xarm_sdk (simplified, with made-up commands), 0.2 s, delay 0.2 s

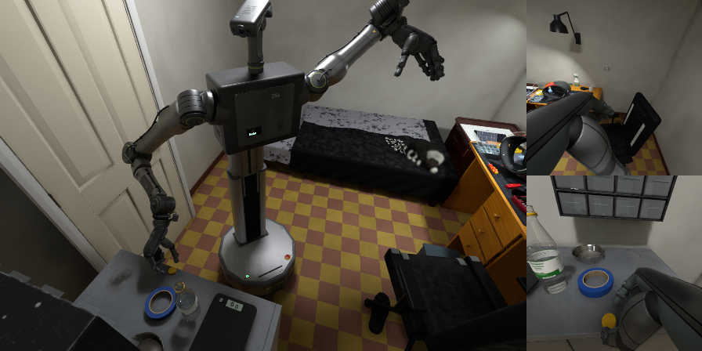R 322 -531 42, 45 21 -87, 42 -91 0, 29, tips 18 23 148, 18 88 149, 8 52 89, -12 48 79, -25 46 71. L 429 417 686, 56 -33 -76, -47 -88 3, 114, tips 18 13 147, 25 -124 148, 5 -124 149, -15 -125 145, -33 -123 122. Camera 933 -402 946, -68 33 -65, 44 90 0
right.set_servo_cartesian([322.1, -530.7, 42.4, 179.9, -29.8, 25.0])
right.set_gripper_position(215)
right.move_thumb(17.5, 23.3, 148.0)
right.move_index(18.2, 88.2, 149.2)
right.move_middle(7.6, 51.7, 88.5)
right.move_ring(-11.8, 47.9, 78.9)
right.move_little(-25.4, 46.4, 70.9)
left.set_servo_cartesian([429.2, 417.0, 686.1, 177.6, -40.4, -26.4])
left.set_gripper_position(850)
left.move_thumb(17.9, 12.6, 147.0)
left.move_index(25.1, -124.1, 148.4)
left.move_middle(4.7, -124.5, 149.1)
left.move_ring(-14.9, -125.2, 144.7)
left.move_little(-33.4, -123.0, 122.4)

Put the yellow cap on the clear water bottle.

right.set_servo_cartesian([326.1, -528.6, 31.3, 179.9, -29.9, 25.0])
right.set_gripper_position(216)
right.move_thumb(17.7, 23.1, 148.0)
right.move_index(18.1, 88.2, 149.1)
right.move_middle(7.6, 51.8, 88.7)
right.move_ring(-11.8, 48.0, 79.1)
right.move_little(-24.7, 46.5, 70.9)
left.set_servo_cartesian([429.1, 416.9, 686.2, 177.7, -40.4, -26.5])
